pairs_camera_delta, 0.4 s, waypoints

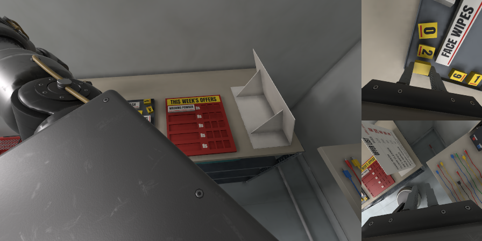R 596 5 292, 3 26 96, 96 27 -10, 20. L -527 -78 850, 0 53 85, 18 83 -52, 39. Base. Head 44 58. Camera 720, 0 -53 -85

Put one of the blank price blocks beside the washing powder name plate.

R: position x=+0 y=+1 z=-1 rotation rx=+0.1 ry=+0.0 rz=+0.0 | L: position x=+79 y=-18 z=-26 rotation rx=+0.1 ry=+0.3 rz=+0.4 grip=-8 | base forward=+0 left=+0 turn_left=+0.0 | head pan=-0.1 tilt=+0.0
